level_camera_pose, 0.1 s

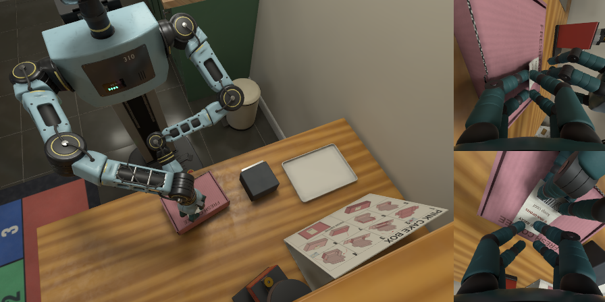R -101 905 237, 7 100 -2, 41 -1 91, 11, tips 18 -14 131, 19 14 131, -19 14 131, -19 -14 131. L -140 914 296, 44 56 -70, 29 -83 -48, 0, tips 19 6 131, 19 -6 131, -19 -6 130, -19 6 130. Base. Camera 1795, 1 89 46, 100 -2 0
R475726309507600498541499591011t500500500i500500500m500500500r500500500 L465728324544556430529417452000t500500500i500500500m500500500r500500500 B500500500

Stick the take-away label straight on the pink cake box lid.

R477732310508600496540500592012r500501500 Lt500492496i500511494m500507497r500491496
